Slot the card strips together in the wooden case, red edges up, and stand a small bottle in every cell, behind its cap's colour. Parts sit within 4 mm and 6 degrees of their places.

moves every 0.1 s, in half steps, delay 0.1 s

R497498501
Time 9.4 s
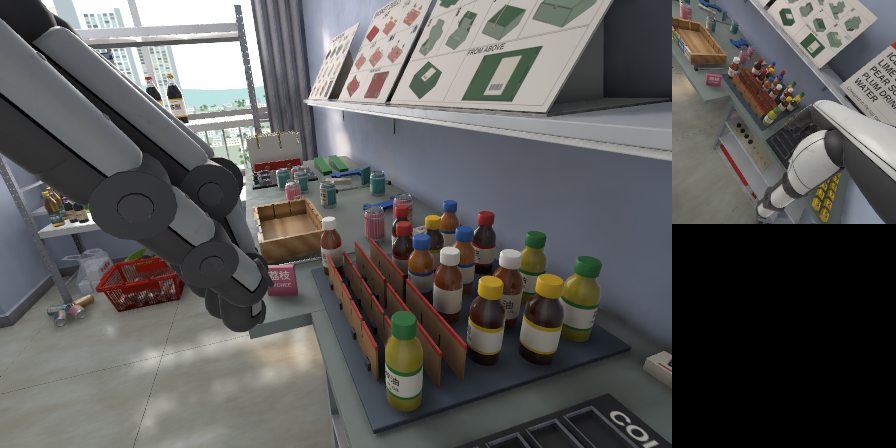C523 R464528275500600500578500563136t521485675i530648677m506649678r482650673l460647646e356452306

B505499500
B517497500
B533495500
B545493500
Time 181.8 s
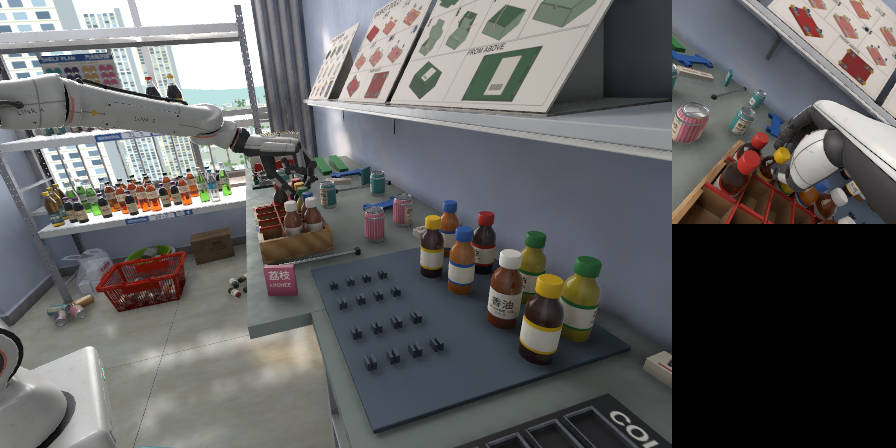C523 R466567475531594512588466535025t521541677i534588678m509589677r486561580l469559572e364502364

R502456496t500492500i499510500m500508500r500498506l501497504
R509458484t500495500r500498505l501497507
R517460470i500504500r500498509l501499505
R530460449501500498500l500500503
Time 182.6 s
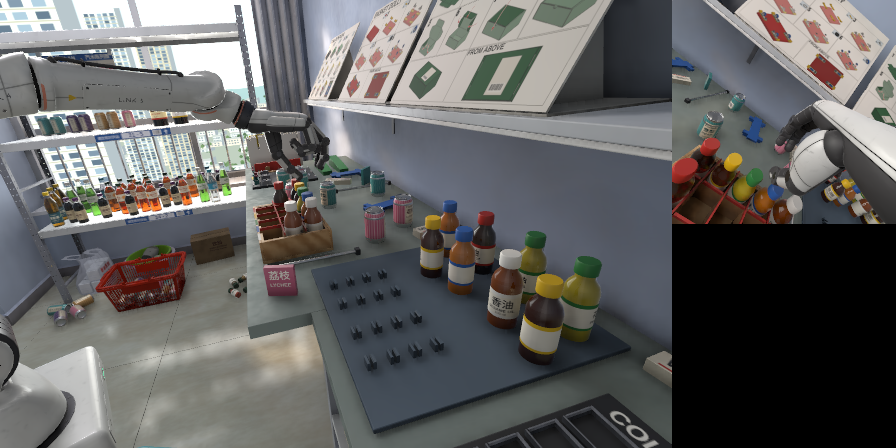C523 R480552456533594514586465536041t521535676i534598678m509597678r486557593l469556582e361500354

R560486408502496494500l501500502
R559488410502496494500l500500502
R560490408503496493500
R556490411503496493500
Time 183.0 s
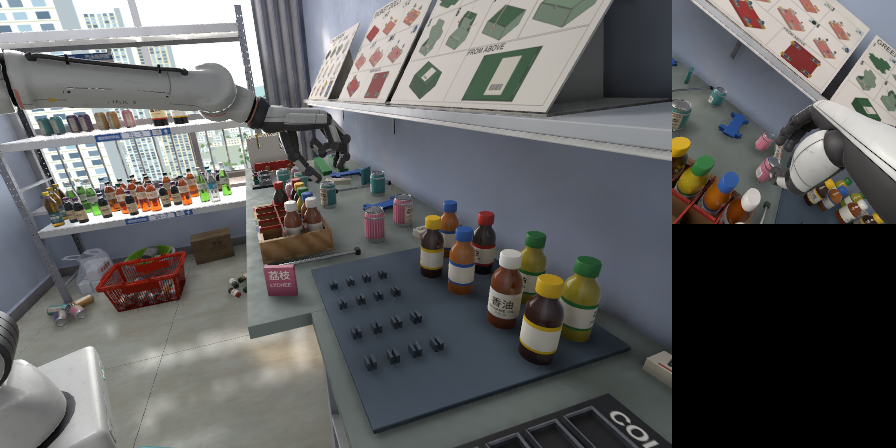C523 R493550436536592517583460539041t521535676i534598678m509597678r486557594l469556584e360499349

R556492413503498493500
R553496418502498494500
R549502423502496494500
R545506428502496494500
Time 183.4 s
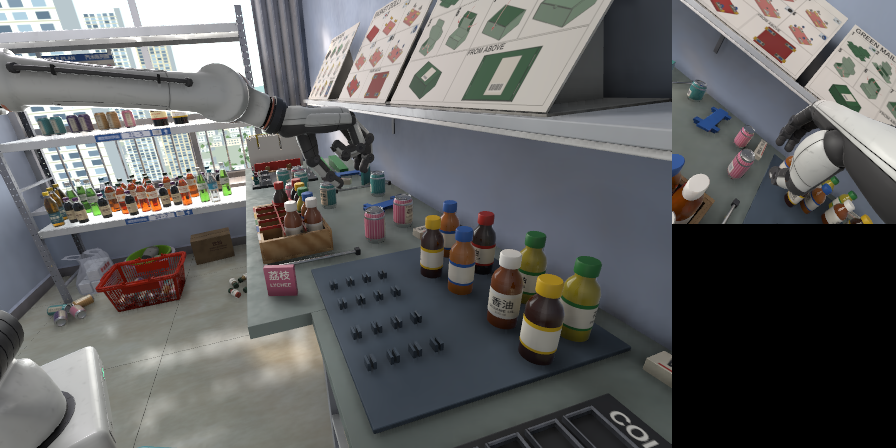C523 R505549419539590520580456540041t521535676i534598678m509597678r486557594l469556584e361499347

R544510430502496494500
R544516430502498494500
R544526430502498494500
R545534428502496494500
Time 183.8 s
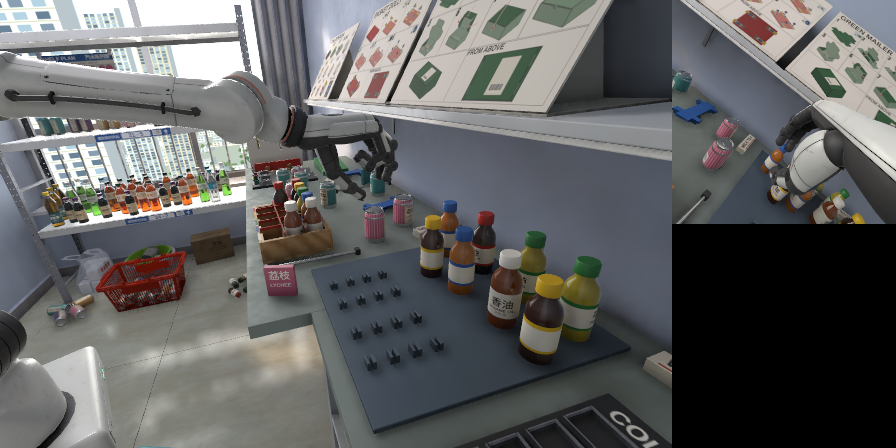C523 R515553404542588522578453541041t521535676i534598678m509597678r486557594l469556584e366500346

R548542427502498494500
R547544428502498496500
R538540440
R527530457501500498500
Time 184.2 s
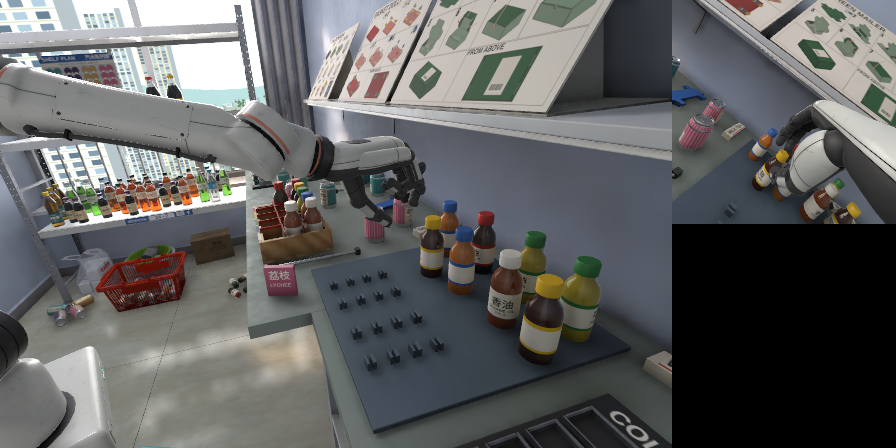C523 R526562389543587524576451542041t521535676i534598678m509597678r486557594l469556584e374502344

R514516478
hold
hold
R497498501
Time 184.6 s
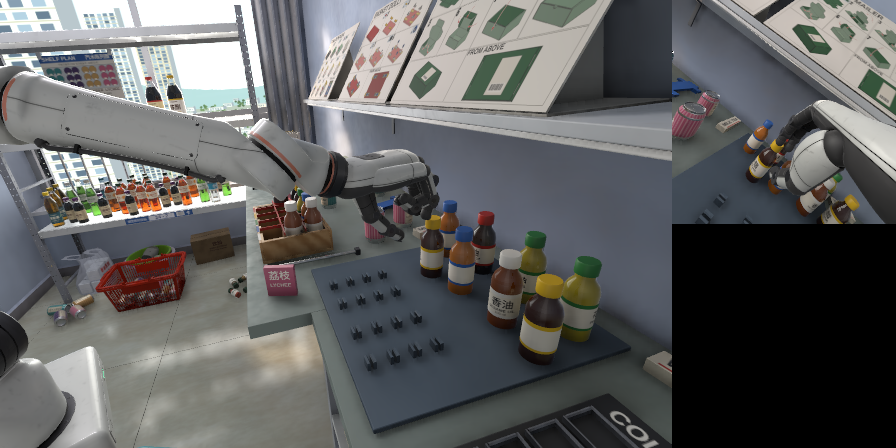C523 R528565386543587525576450542041t521535676i534598678m509597678r486557594l469556584e377503344

hold
hold
R497498503
hold
hold
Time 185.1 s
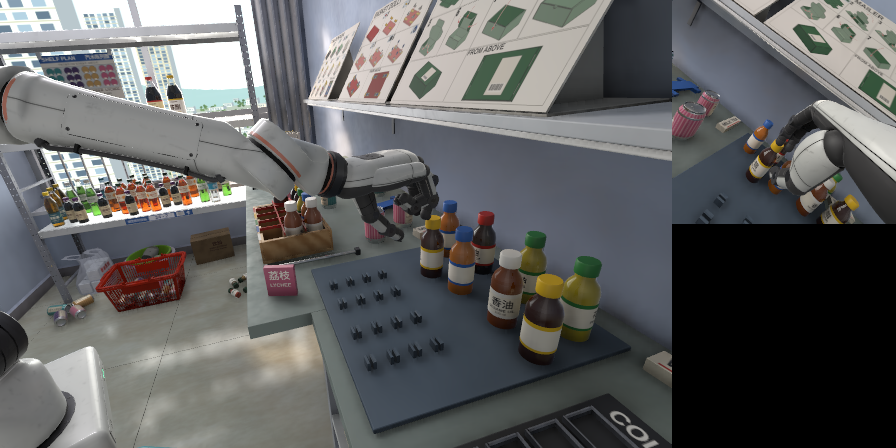C523 R527565386543587524576450542041t521535676i534598678m509597678r486557594l469556584e376503344

R500498500
R514500508
R530502517
R542504524
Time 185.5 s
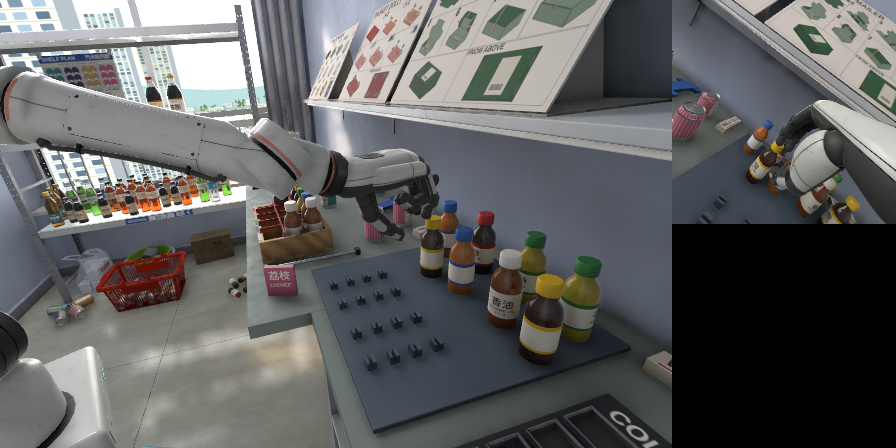C523 R530565388543587524576450542041t521535676i534598678m509597678r486557594l469556584e380504345

R544502525
R538504522
R528506516
R514510508
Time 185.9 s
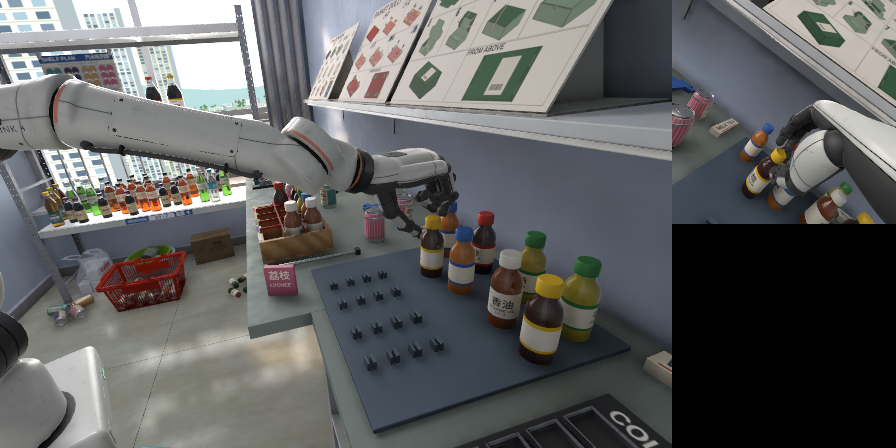C523 R539567393543587524576451542041t521535676i534598678m509597678r486557594l469556584e388507346

R504514502
R498510499
hold
hold
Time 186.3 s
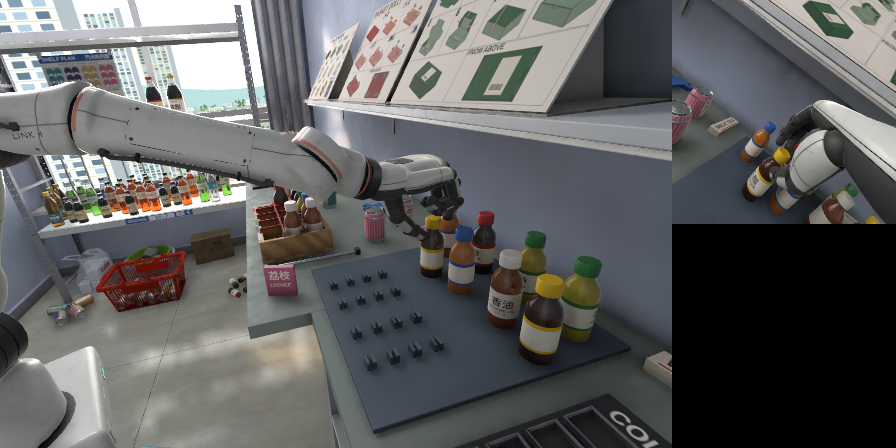C523 R540570393543587524576450542041t521535676i534598678m509597678r486557594l469556584e389508347

hold
hold
hold
R498496499
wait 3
Rt500505500i500495500m500496500
hold
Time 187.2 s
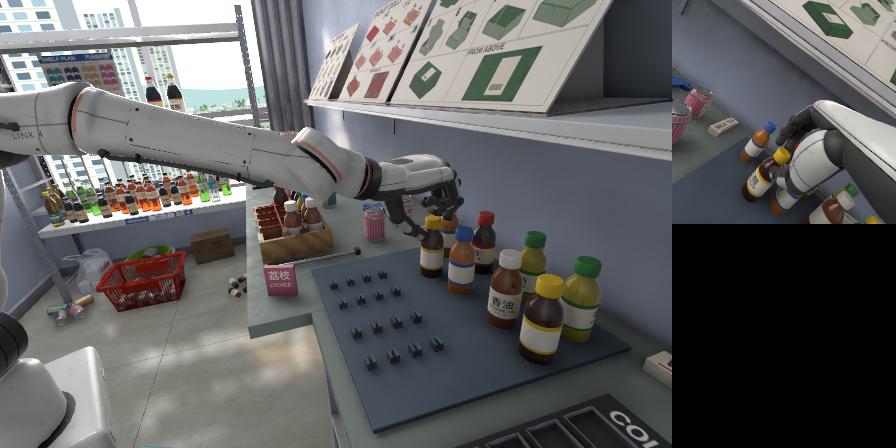C523 R540569393543587524576450542040t521535676i534597678m509597678r486557594l469556584e389508347

Rt500504500i500495500m500496500
Rt500504500i500495500m500496500
Rt500504500i500495500m500496500
Rt500504500i500495500m500496500
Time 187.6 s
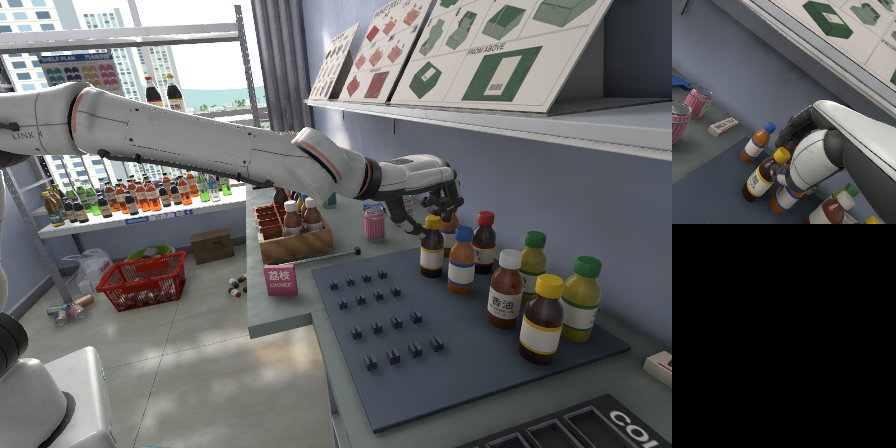C523 R540569393543587524576450542028t522541677i534590678m509591678r486557594l469556584e389508347

Rt500499500i500495500m500501500
Rt500503499i499499500m500499500
Rt501511497i499497498m500496498r500501497l501500498
Rt501515496i499495498m500494498r500500496l501501496
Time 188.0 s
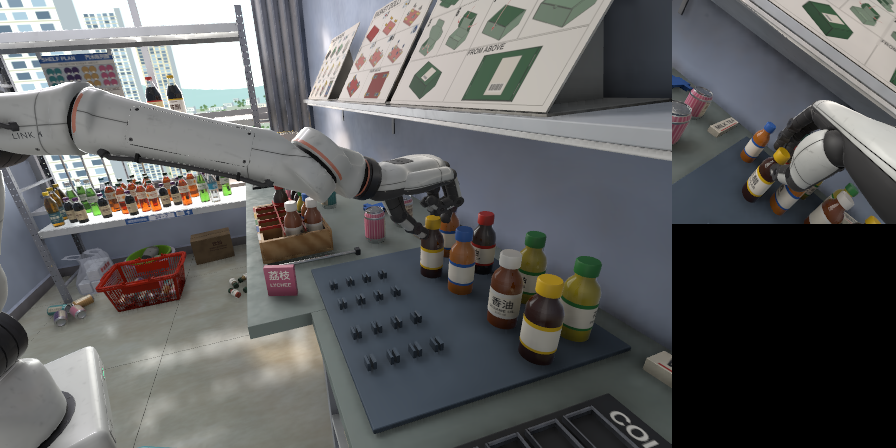C523 R540569393543587524576450542025t521542677i534587678m509590678r486557594l469556584e389508347

Rt501511497r500500496
Rt501512497r500500496l501501496
R496490498r500500496l501501497
R496480498t500511497r500501496l500501497
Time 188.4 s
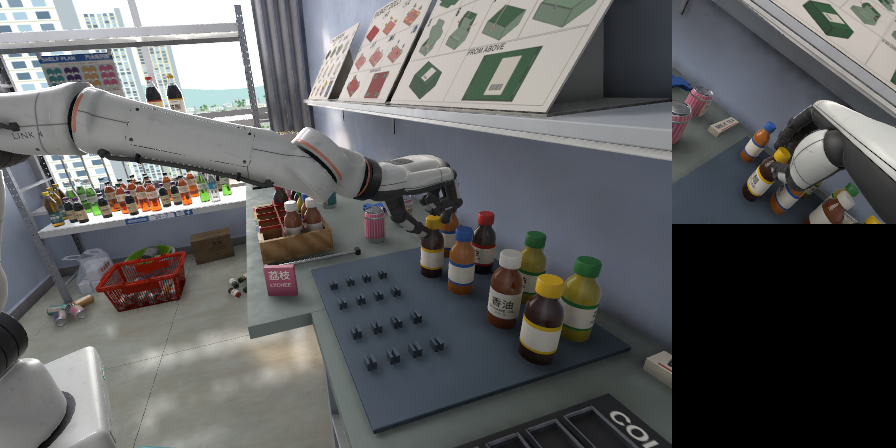C523 R540569393543587524576450542022t522544676i534587678m509589677r486557588l470557579e389508347

R489474500t500512497i499494498m499494498r500501496l500501497
R473480502t501514497i499493498r499501496l500501497
R458480507t501516496m500493498r499501496l500501497
R450474510t501517495i499493498m500493497l500501497
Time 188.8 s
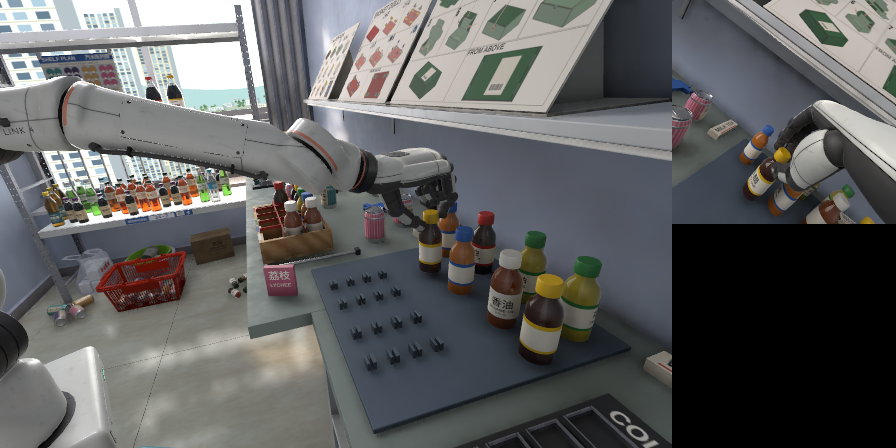C523 R537566394544587524576450542021t521544676i534586678m508588677r486558583l469559575e384506346

R443458518500502500500t501518495i498492498m500491497r500502498
R439442527499504502500r500502498
R437428537499506502500
R439428538498506504500
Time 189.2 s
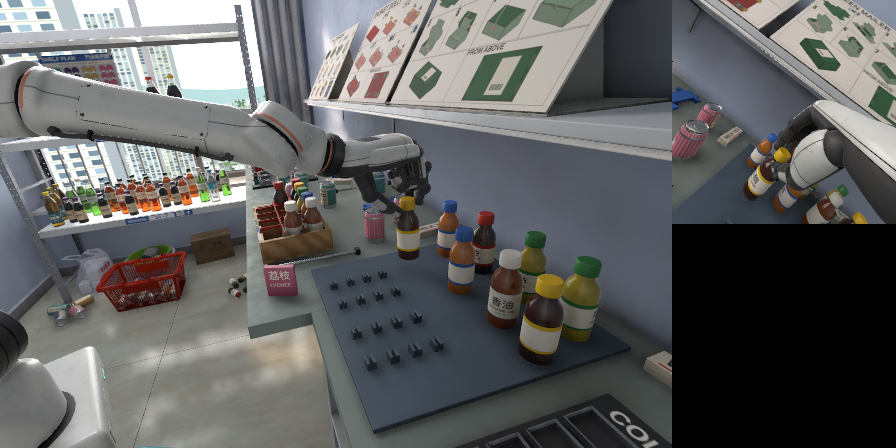C523 R525556398544586524577450540021t521545676i533586678m509588677r486560580l469560572e371501346

R440434540498506504500
R443442544497506503500
R444450546497506501500
R445458549499508502500
